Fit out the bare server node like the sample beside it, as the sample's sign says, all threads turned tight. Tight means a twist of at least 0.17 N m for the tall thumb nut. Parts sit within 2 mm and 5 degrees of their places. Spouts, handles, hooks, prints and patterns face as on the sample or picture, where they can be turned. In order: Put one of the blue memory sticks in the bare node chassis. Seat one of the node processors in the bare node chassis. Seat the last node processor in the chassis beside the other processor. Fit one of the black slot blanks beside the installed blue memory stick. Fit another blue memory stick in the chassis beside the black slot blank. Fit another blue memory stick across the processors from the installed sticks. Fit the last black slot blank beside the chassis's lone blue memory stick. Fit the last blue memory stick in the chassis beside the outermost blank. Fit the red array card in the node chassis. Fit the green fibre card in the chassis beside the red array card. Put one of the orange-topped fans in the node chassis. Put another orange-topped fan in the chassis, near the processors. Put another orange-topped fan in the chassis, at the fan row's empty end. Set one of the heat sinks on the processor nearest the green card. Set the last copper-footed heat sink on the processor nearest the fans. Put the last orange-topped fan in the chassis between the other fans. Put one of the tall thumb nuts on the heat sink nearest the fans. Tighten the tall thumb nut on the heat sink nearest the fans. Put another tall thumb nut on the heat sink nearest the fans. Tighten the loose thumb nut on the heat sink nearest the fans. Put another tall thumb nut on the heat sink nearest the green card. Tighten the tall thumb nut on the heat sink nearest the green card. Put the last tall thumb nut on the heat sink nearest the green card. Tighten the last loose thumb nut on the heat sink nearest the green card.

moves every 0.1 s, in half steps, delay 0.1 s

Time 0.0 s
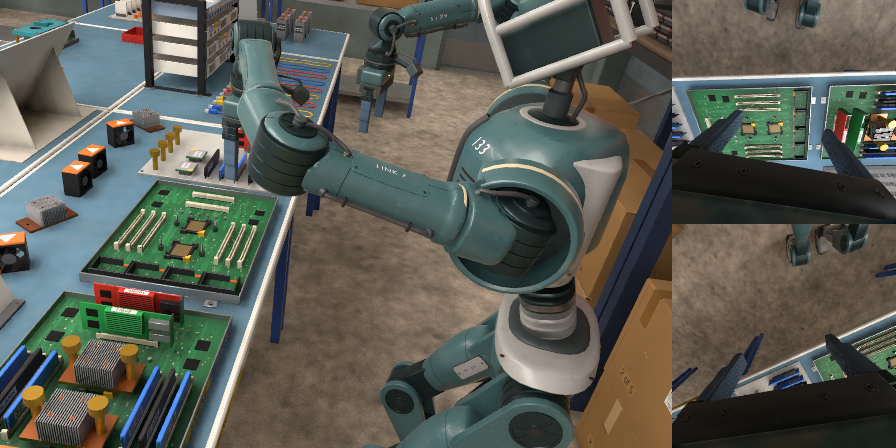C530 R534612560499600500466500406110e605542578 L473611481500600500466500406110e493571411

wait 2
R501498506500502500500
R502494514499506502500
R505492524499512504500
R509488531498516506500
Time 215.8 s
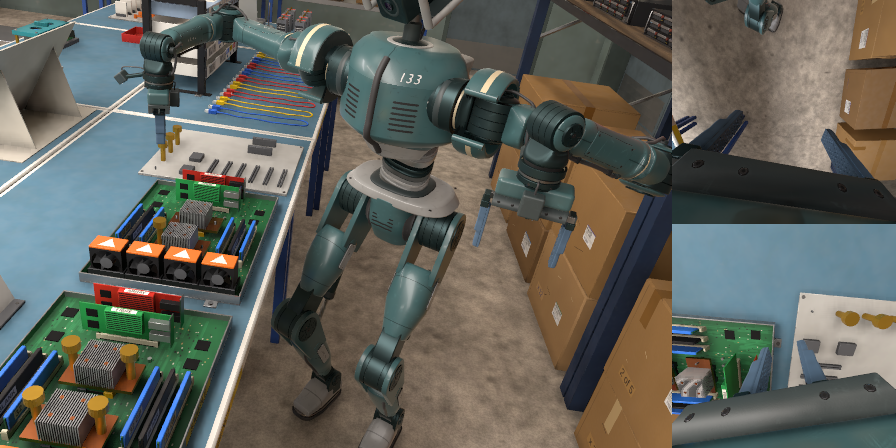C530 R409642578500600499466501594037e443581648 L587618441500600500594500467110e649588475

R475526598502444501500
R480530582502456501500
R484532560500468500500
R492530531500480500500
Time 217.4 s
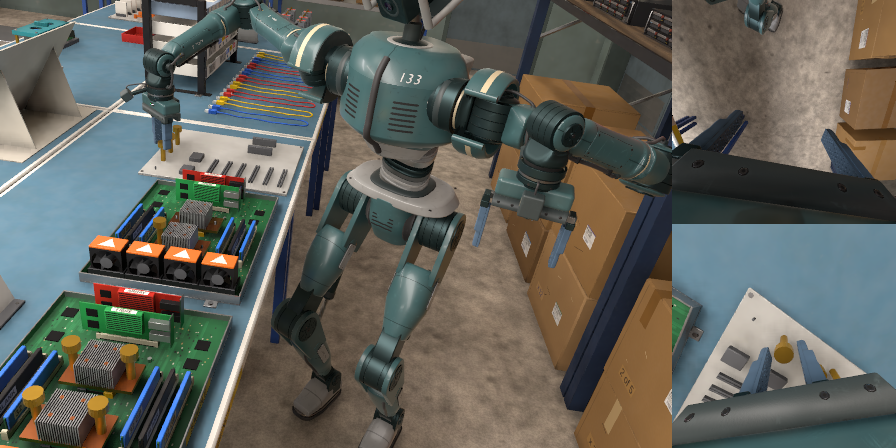C530 R403659601500600501430499571030e449577653 L587618441500600500594500466110e649588475

hold
R500498500
R500490500
R501476498500498500500
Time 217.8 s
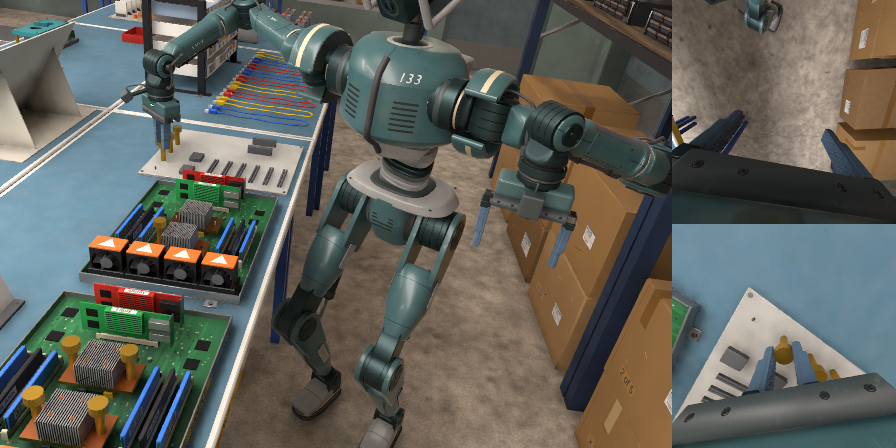C530 R403659601500600501430500571024e450577653 L587618441500600500594500466110e649588475

R504456491500492500500
R507442480500480500500
R518434459500456500500
R527436436500434500500e483518490
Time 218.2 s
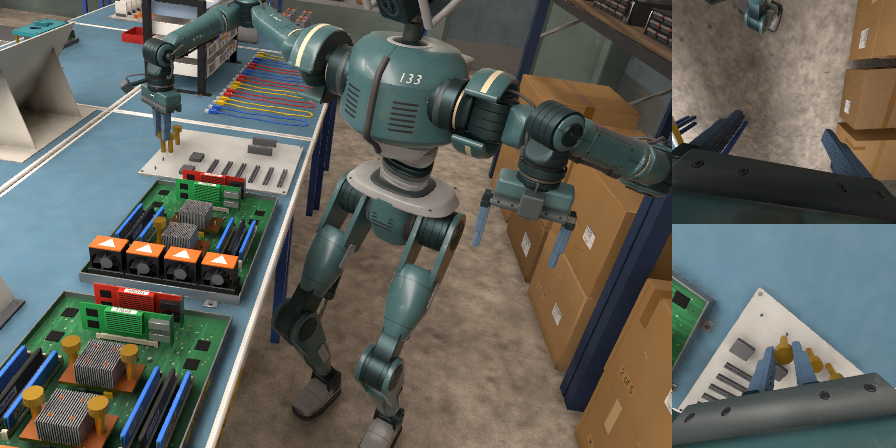C530 R404651598500600500424500566024e451576654 L587618441500600500594500467110e649588475

R535444419498420499500e470526480
R538456414500412497500e458528467
R538466414501410498500e450534456
R538472414500410500500
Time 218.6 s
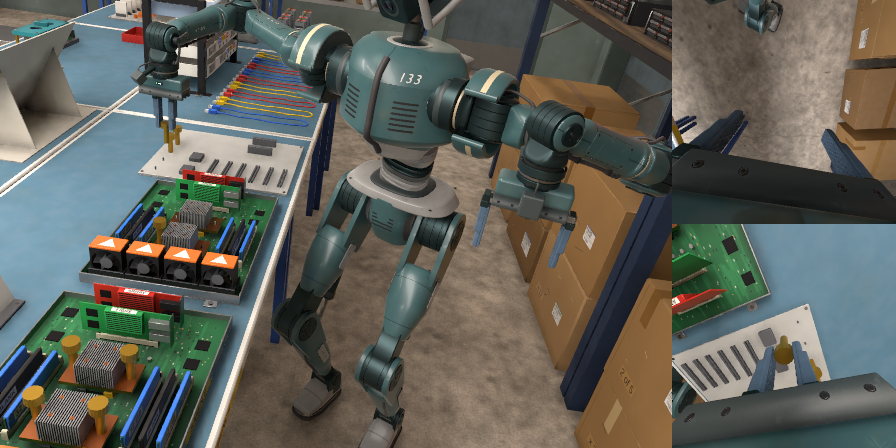C530 R411638582500600500401500513024e445580649 L587618442500600500594500467110e649588475

R539476412498408499500
R539480412498410499500
R538486411498410499500
R538488411498408499500
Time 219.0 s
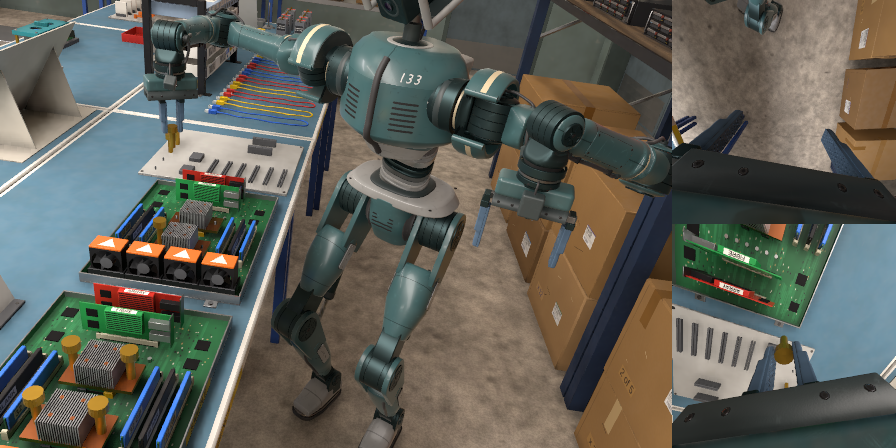C530 R421632561500600500420500440024e431592632 L587618441500600500594500466110e649588475

R538490414500408500500e460534409
R538492414500410500500e468526402
R538496411498410499500e475524402
R539500412498408499500e482512403
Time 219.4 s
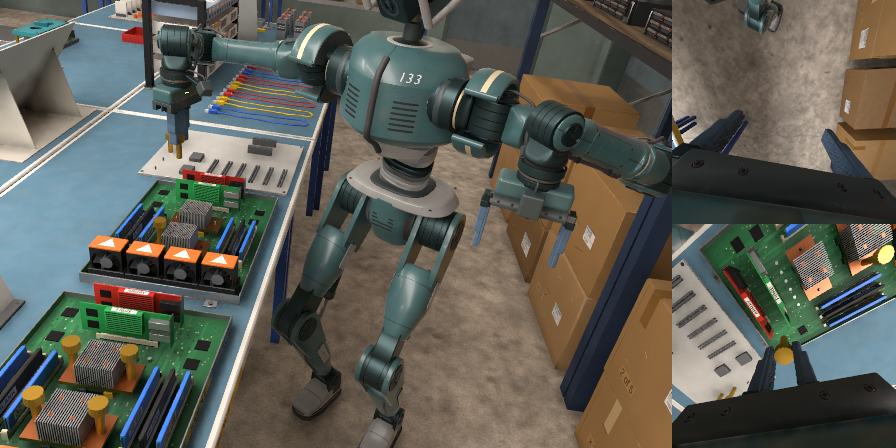C530 R429630541500600501478501402024e423598610 L587618441500600500594500467110e649588475

R539502412497408500500e488494412
R539504412497408500500e492484415
R539508412498408499500e498484414
R538512411498408499500e505492412
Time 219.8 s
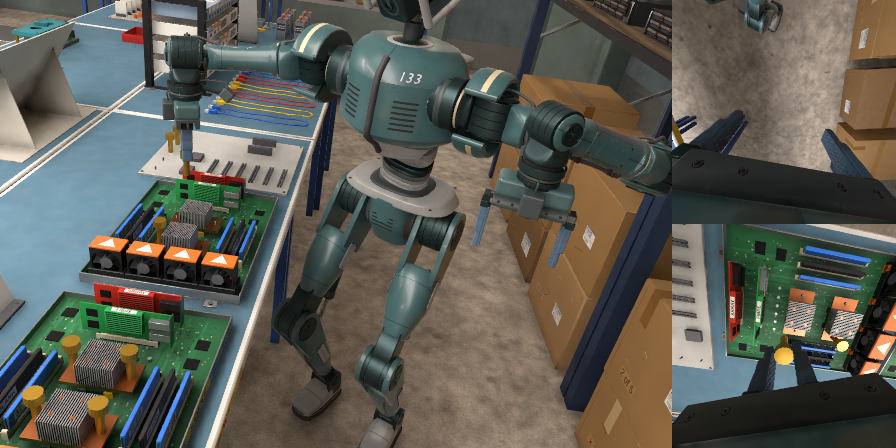C530 R438630522500600500546500411024e422596590 L587618442500600500594500467110e649588475

R536518413498410499500e511500414
R538526414497410500500
R536536417497412500500
R534548426498420499500
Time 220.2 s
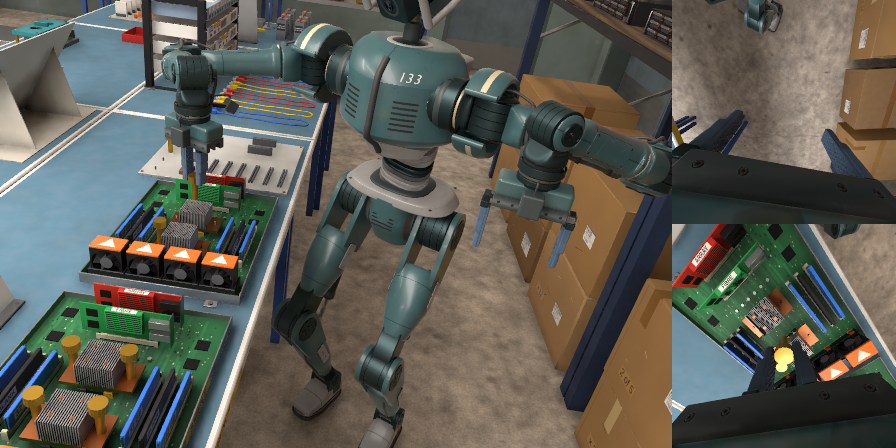C530 R445634505500600500589500453024e424597575 L587618441500600500594500467110e649588475

R523556448498444499500
R513560472499468502500
R505548489
R501530498
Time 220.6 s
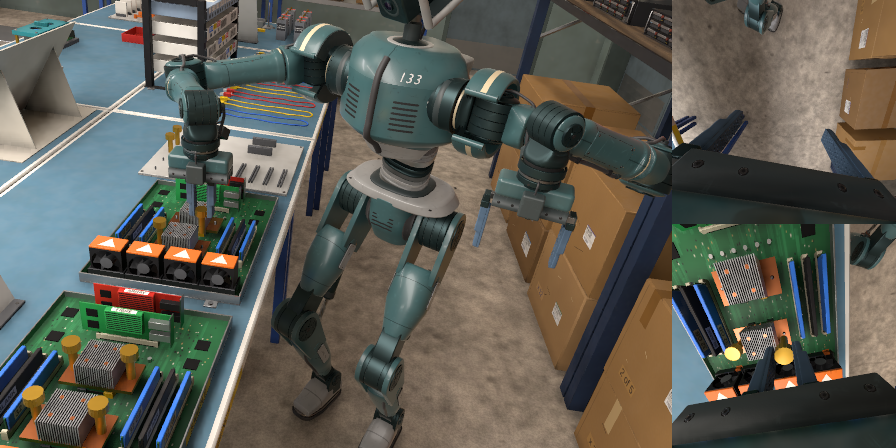C530 R451647493500600501600500497024e428602564 L587618441500600500594500466110e649588475

R499514502498500499500
hold
R500498500500500500500
hold
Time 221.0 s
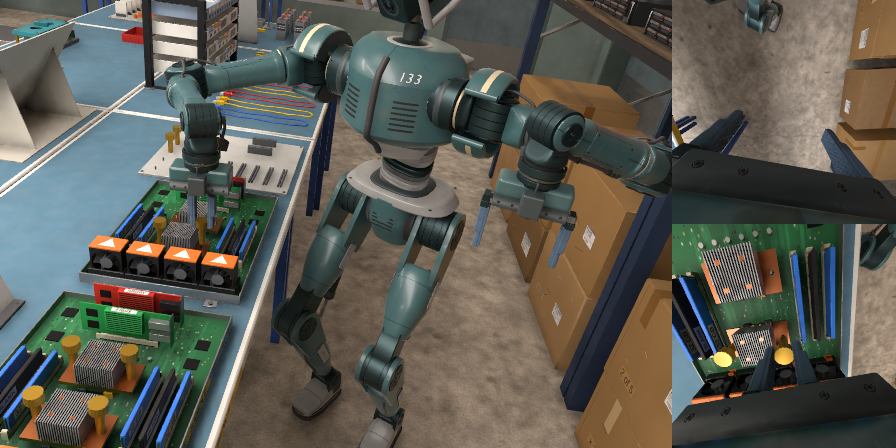C530 R451650493500600500600500497024e428603565 L587618441500600500594500466110e649588475

R500500500500498500500
R499504502502488501500
R499506502502478504500
R500508500500482503500
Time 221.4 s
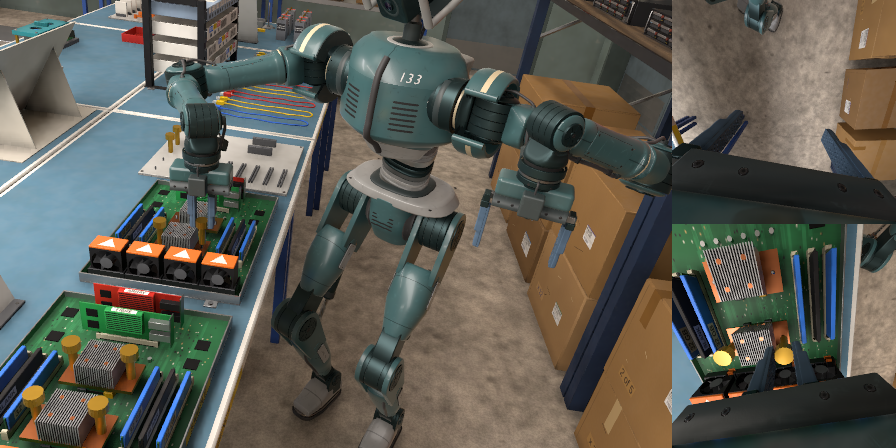C530 R451650493500600500600500501024e428603564 L587618441500600500594500466110e649588475

R500510500
R500512500
R500512500
hold
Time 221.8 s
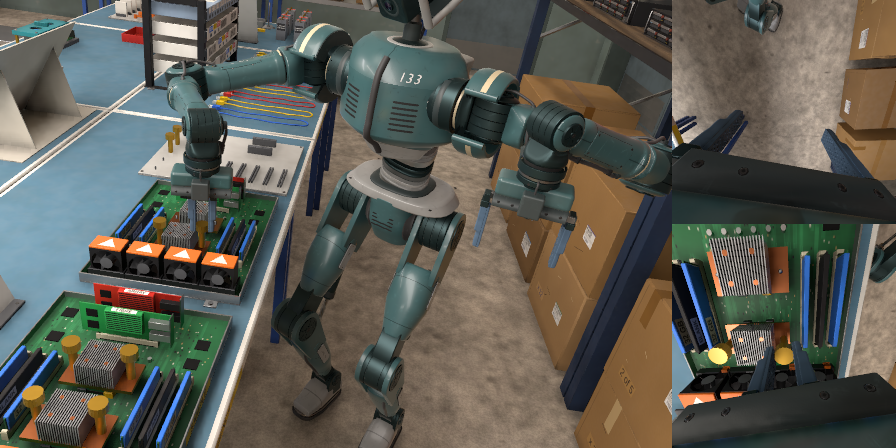C530 R451653493498600501600501509024e429604564 L587618441500600500594500466110e649588475

hold
R500504500
hold
R500504500500508500500
R500504500500546500500
